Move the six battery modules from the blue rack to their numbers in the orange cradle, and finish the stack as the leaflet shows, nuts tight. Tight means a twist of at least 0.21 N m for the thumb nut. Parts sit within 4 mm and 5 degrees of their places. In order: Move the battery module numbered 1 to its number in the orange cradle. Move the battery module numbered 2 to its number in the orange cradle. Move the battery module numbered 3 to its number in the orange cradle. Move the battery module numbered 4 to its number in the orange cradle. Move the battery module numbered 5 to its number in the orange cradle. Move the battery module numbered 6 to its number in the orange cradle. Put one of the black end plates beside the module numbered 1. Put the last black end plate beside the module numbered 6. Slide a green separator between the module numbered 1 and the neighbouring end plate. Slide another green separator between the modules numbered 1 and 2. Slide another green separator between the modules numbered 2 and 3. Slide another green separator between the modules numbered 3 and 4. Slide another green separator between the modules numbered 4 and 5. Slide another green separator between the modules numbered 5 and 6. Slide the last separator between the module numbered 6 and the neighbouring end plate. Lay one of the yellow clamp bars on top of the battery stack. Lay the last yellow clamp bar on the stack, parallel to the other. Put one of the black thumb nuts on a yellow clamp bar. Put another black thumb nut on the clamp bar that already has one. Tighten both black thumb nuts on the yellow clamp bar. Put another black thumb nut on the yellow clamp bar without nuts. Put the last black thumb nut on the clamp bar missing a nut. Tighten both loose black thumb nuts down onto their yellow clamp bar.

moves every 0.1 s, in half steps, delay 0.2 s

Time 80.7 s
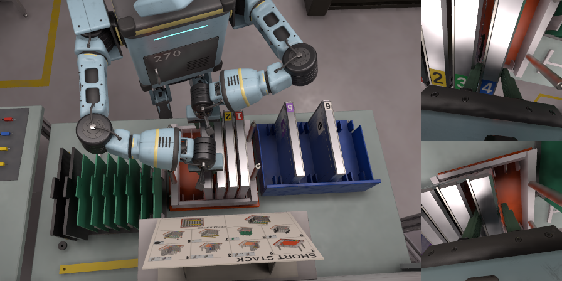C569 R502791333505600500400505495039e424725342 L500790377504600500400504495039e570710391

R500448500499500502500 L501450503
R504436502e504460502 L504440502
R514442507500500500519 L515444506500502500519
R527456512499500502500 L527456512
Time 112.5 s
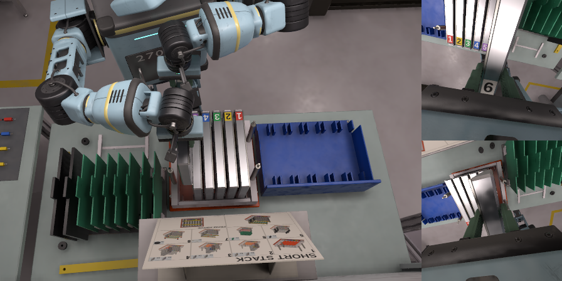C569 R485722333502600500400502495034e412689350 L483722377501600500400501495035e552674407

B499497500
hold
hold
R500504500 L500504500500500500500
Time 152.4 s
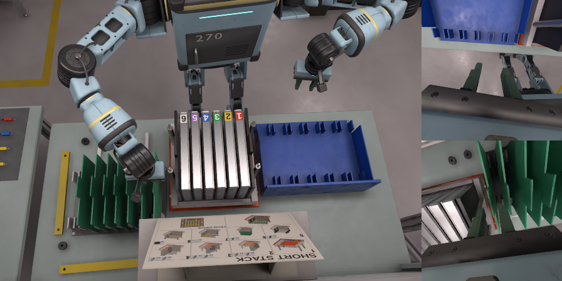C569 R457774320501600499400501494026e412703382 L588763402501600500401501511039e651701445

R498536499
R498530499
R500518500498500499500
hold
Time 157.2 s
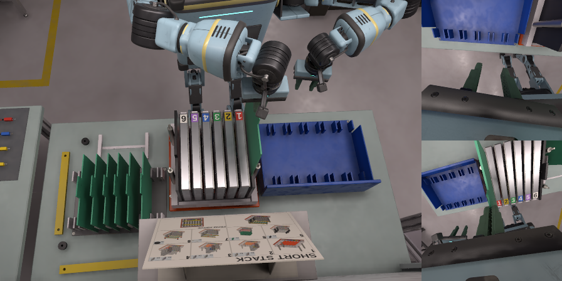C569 R538714356502600499400502494003e469671390 L588763402501600500401501511039e650701445

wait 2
R500514500
R500528500
R503536499
R504532500
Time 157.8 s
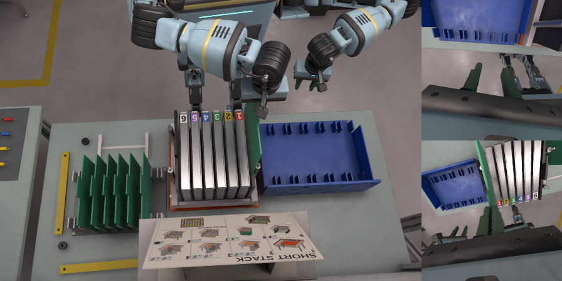C569 R538716356502600499400501494003e468672389 L588763402501600500401501511039e650701445

R504528502
R502522501
R500520500
R500520500e496502498
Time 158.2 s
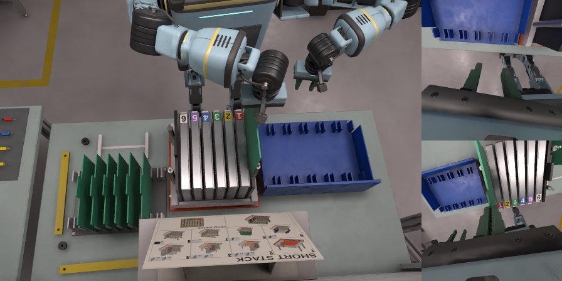C569 R538722356502600499400502494003e467674387 L588763402501600500401501511039e650701445

R500520500e498500499
R500520500
R500518500
R499524502
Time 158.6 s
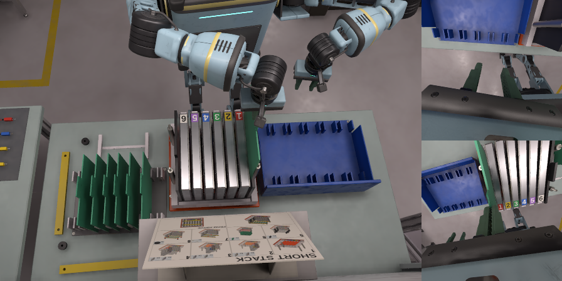C569 R538727356502600499400502494003e467675387 L588763402501600500401501511039e651701445

R500540500
R500558500
R500578500e499524486
R500592500e502530483
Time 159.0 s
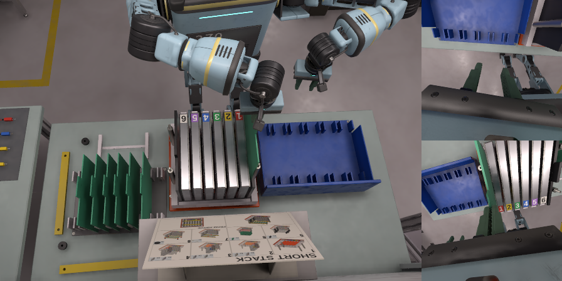C569 R539734356502600499400502494003e466678384 L588763402501600500401501511039e651701445

R500596500e503536481
R499596502e506538480
R500574500
R500558500
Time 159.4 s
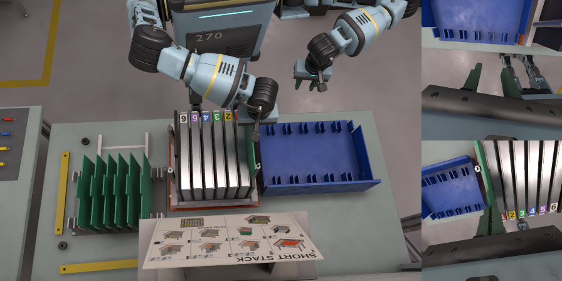C569 R539755356502600499400502494003e467685381 L588763402501600500401501511039e650701445

R502544501
R499540502
R499540502
R500540500
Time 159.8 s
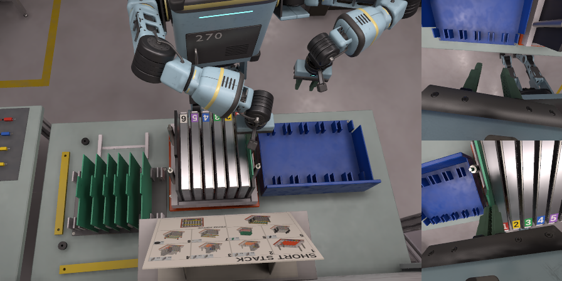C569 R539767356502600499400502494003e468690378 L588763402501600500401501511039e650701445

R500540500e509516496
R500536500
R500520500
R500506500
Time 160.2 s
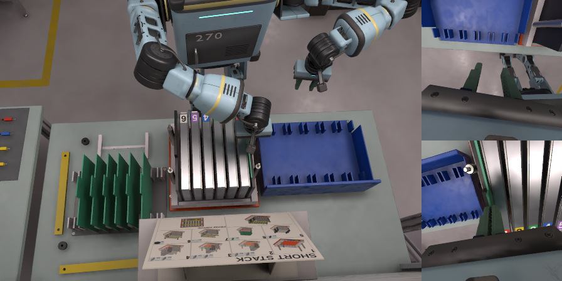C569 R539776356502600500400502494003e469694377 L588763402501600500401501511039e650701445

hold
hold
R500498500500500500511
hold
hold
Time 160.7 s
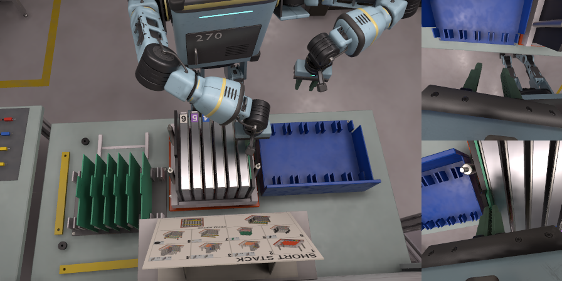C569 R539778356502600500400502494003e469695377 L588763402501600500401501511039e650701445

hold
R496490498500500500512
R490472497
R477466492
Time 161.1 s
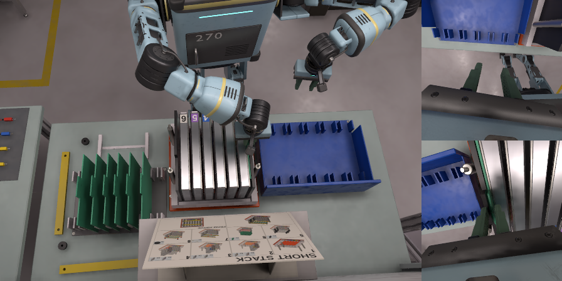C569 R539777356502600500400502494021e469694377 L588763402501600500401501511039e650701445

R460474486
R439486475e447486497
R418494466e434488497
R407500462e423494496
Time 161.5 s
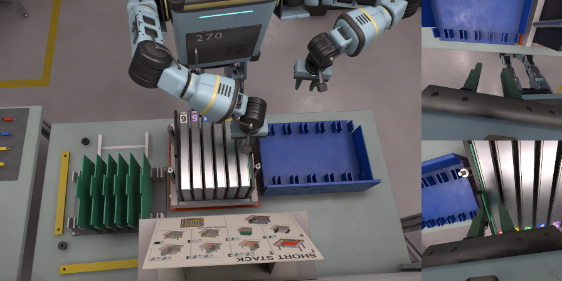C569 R532771354502600499400502494026e461691377 L588763402501600500401501511039e650701445

R401502461e420498498
R399502460e419502503
R399498460e421502508
R399502460e426508508
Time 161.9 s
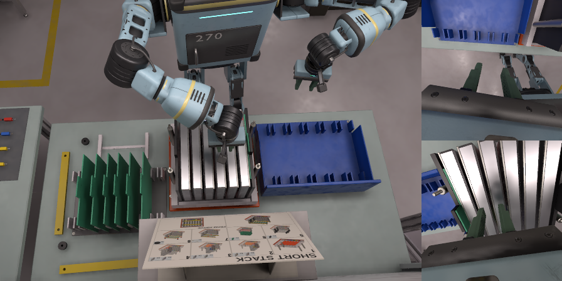C569 R512771345502600499400502494026e443690377 L588763402501600500401501511039e651701445

R399502460
R400500459e425526510
R400498459e428528512
R399502460e438522515
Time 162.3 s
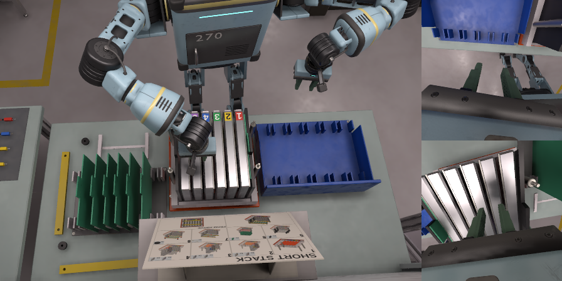C569 R490771337502600499400502494026e427693379 L588763402501600500401501511039e651701445

R401502461e446516517
R402498459e454512519
R402502462e458518516
R412502465e462528512
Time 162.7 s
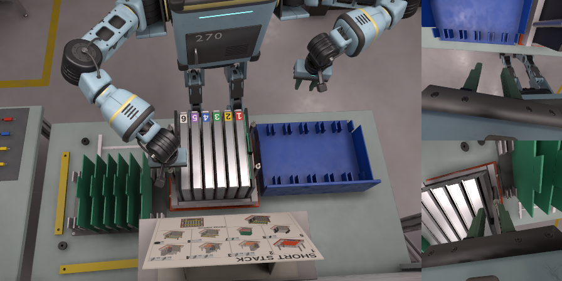C569 R468771328502600499400502494026e414697383 L588763402501600500401501511039e651701445

R425504470e469528507
R447504477
R468512488
R487512495
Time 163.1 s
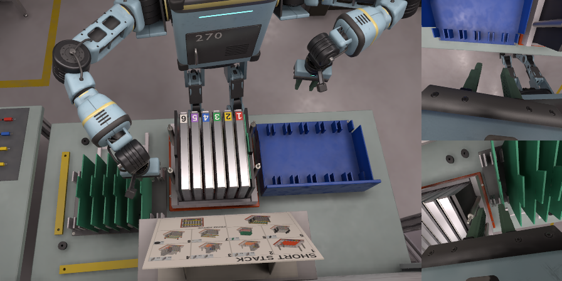C569 R450772321501600499400501494026e408703385 L587763402501600500401501511039e651701445

hold
hold
R501500498
hold
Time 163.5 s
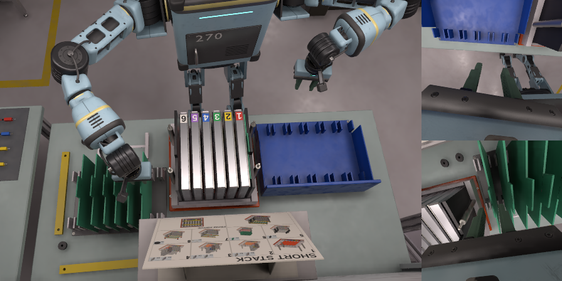C569 R447774320501600499400501494026e407704385 L588763402501600500401501511039e651701445

hold
R500514500
R500530500
R498540499499500502500
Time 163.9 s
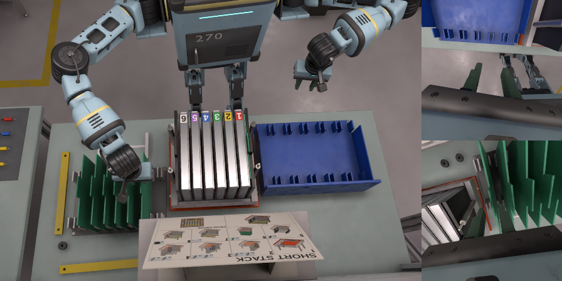C569 R447774320501600499400501494026e407704384 L588763402501600500401501511039e651701445

R498540499
R500538500
R500530500
R500516500
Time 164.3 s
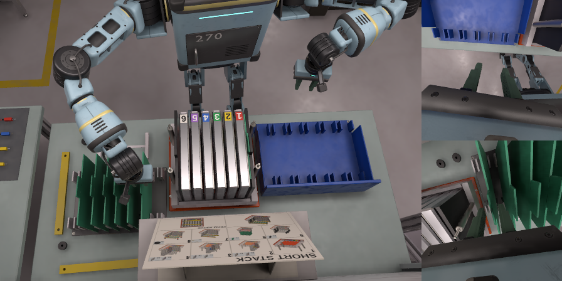C569 R447783320500600498400500494026e408708383 L588763402501600500401501511039e651701445

hold
hold
R500500500502500501474
hold
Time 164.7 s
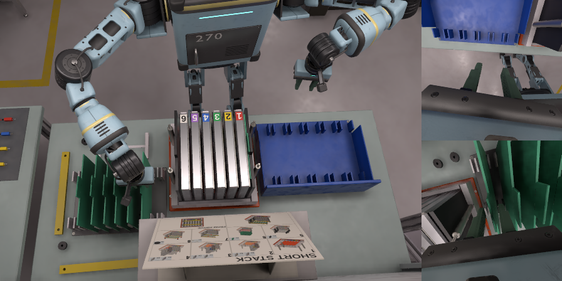C569 R447786320500600498400500494026e408709383 L588763402501600500401501511039e651701445

R500500500
hold
R499498502
R500484504
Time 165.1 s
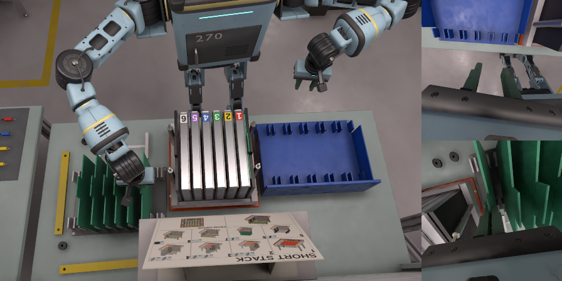C569 R447786319500600499400500494003e408709383 L588763402501600500401501511039e651701445

R500466509e493478510
R500450509e493470512
R502442510
R501424512
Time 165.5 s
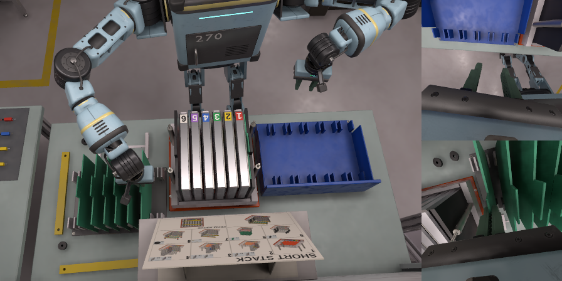C569 R447781321500600499400500494003e407705384 L588763402501600500401501511039e651701445

R500406513
R500396518e484458526
R499394527e486454527
R499396536e484456530
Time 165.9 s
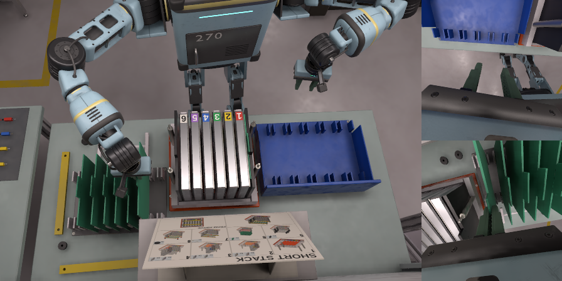C569 R447764323500600499400500494003e404698388 L588763402501600500401501511039e650701445

R499398540e483460532
R496396541498500499500e484464530
R496400541e486466531
R498398542e491464529
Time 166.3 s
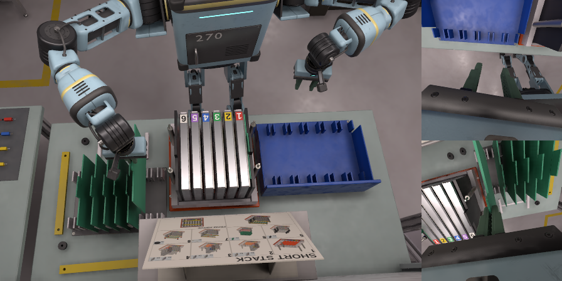C569 R447741331500600499400500494003e401689395 L588763402501600500401501511039e651701445

R503402542501500498500e499464524
R517420536e508468515
R536436530
R561458525
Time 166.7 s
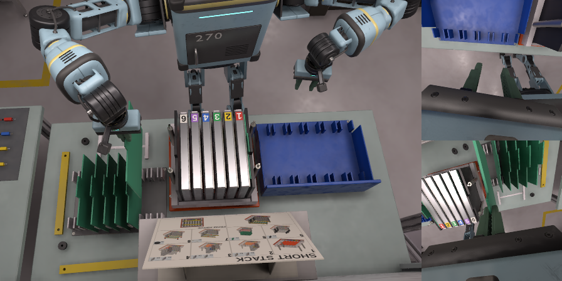C569 R447721340501600499400501495003e400682400 L588763402501600500401501511039e650701445

R584476521
R597490517e550474481
R604498517e561472478
R609500517e565474480
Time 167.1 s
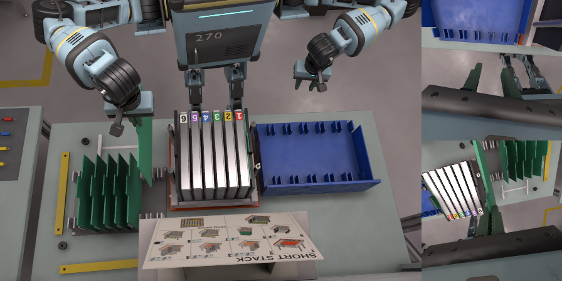C569 R461713345501600499400501494003e409676397 L588763402501600500401501511039e650701445

R609498517e572476479
R609498517e576480479
R609500517e579482483
R610500515
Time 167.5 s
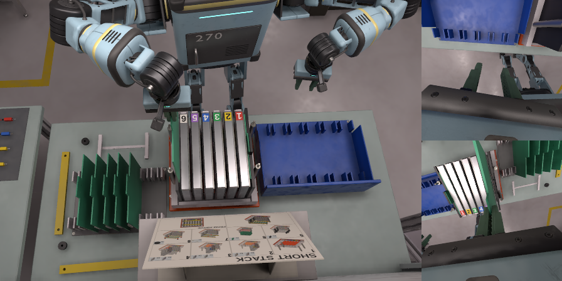C569 R484713349501600499400501494003e424671393 L588763402501600500401501511039e650701445

R607498516
R605500515
R603502516e590494496
R586510513
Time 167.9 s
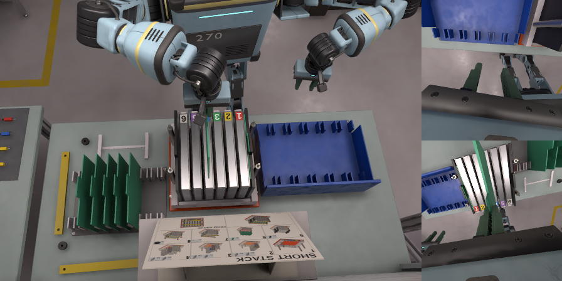C569 R508713352501600500400501494003e443669389 L588763402501600500401501511039e650701445

R565518509
R542532506498500499500
R523540503
R513540500
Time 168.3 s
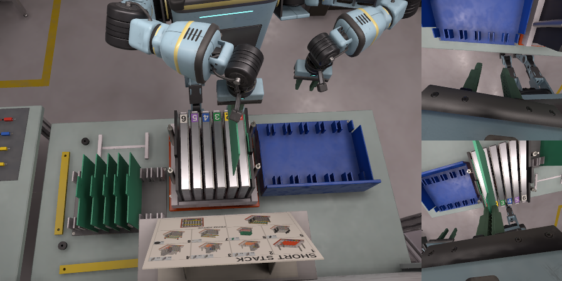C569 R525716355501600499400501494003e456670388 L588763402501600500401501511039e650701445

R509536500
R506522501
hold
hold
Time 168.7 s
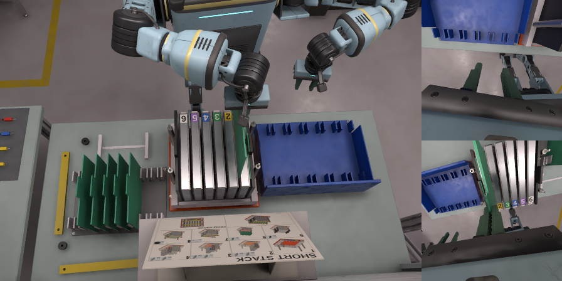C569 R528724355502600499400501494003e457673386 L588763402501600500401501511039e650701445

hold
R499508502e501496503
R499516502
R499520502500502500500
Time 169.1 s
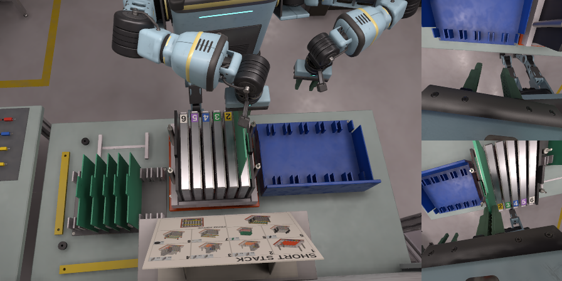C569 R528725355502600499400502494003e457673386 L588763402501600500401501511039e650701445

R499520502
R500518500
R500518500
R500520500
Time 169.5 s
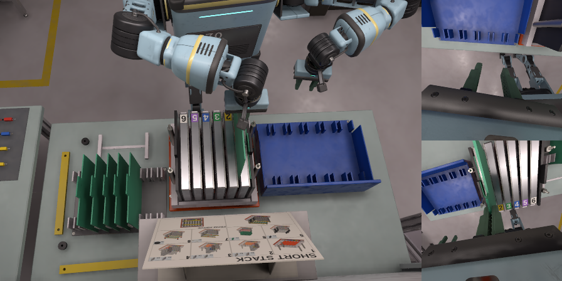C569 R528730355502600499400502495003e456674385 L588763402501600500401501511039e650701445

R500522500
R500528500
R500540500
R500562500e499518488
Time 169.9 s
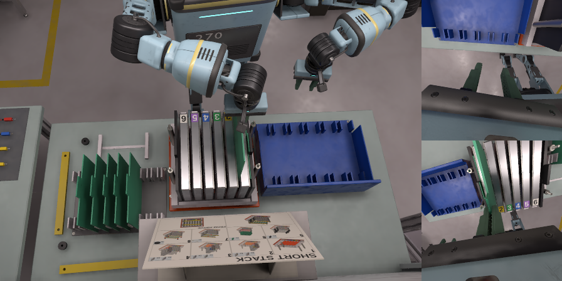C569 R528735355502600499400502495003e456676384 L588763402501600500401501511039e650701445

R500578500e501524485
R500590500e504534480
R500594500e506538480
R500588500e509536482
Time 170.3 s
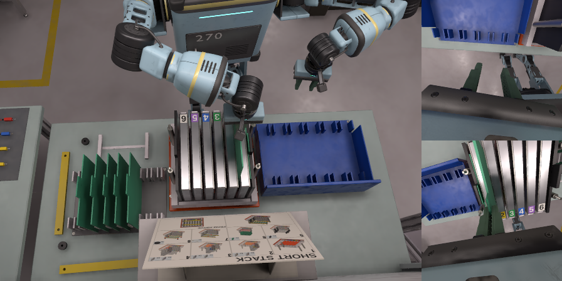C569 R528751355502600499400502495003e456682381 L588763402501600500401501511039e651701445

R502572501e509530487
R501556503e508526489
R499542502e506520492
R500536500e505518494
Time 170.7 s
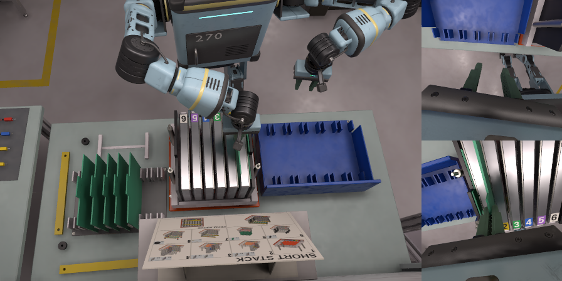C569 R529768356502600499400502495003e458689377 L588763402501600500401501511039e651701445

R500538500e505520494
R500540500e506520492
R500542500e506520492
R500540500e508520493
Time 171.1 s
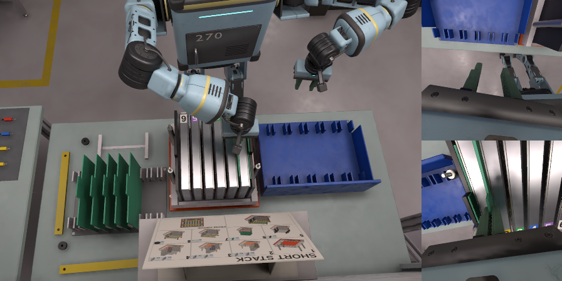C569 R529776356502600499400502495003e459693376 L588763402501600500401501511039e650701445

R500532500e506516497
R500520500e504512497
Re501504498
hold
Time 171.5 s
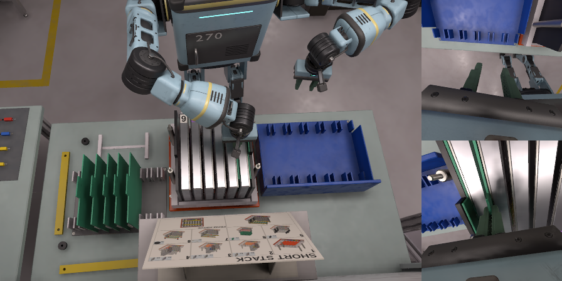C569 R529783356502600499400502495003e460696375 L588763402501600500401501511039e650701445

hold
R499500502500500500511
hold
R500500500
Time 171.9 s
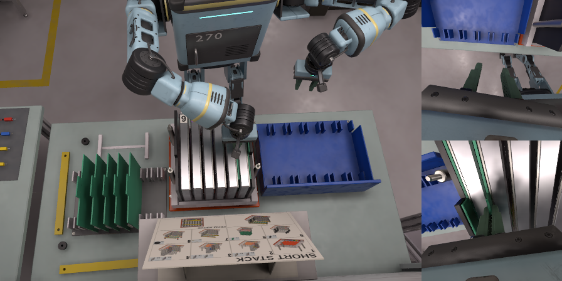C569 R529783356502600500400502495006e460696375 L588763402501600500401501511039e651701445

hold
R500496500
R500476500
R498456499500500500512
R490448497
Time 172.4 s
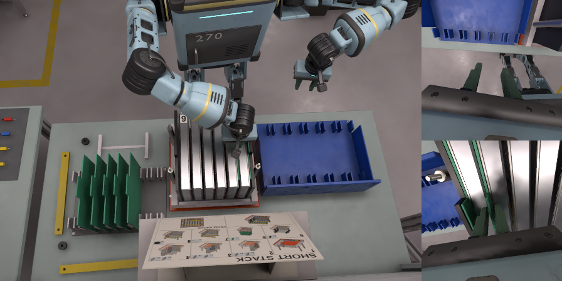C569 R529782356502600500400502495014e460696375 L588763402501600500401501511039e651701445

R480452492
R461466484e463478505
R442484476e450484505
R421496470e433494503
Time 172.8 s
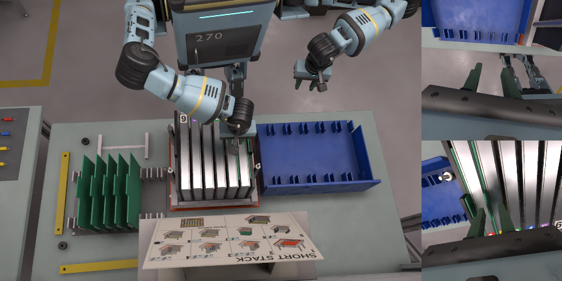C569 R524772354502600499400502495026e454691376 L588763402501600500401501511039e651701445

R409498463e423500505
R399502460e419504507
R401500461e422504511
R401500461e425508513
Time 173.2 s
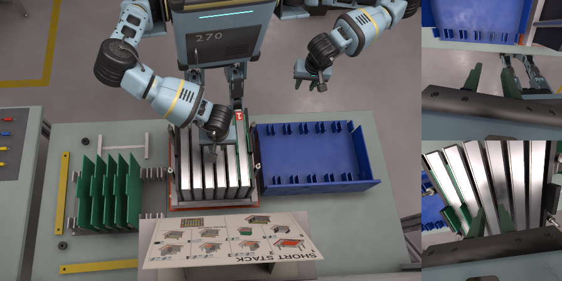C569 R505771346502600499400502495026e439690377 L588763402501600500401501511039e651701445

R401502461e429510515
R401498461
R399500460500498500500e428530516
R401500461
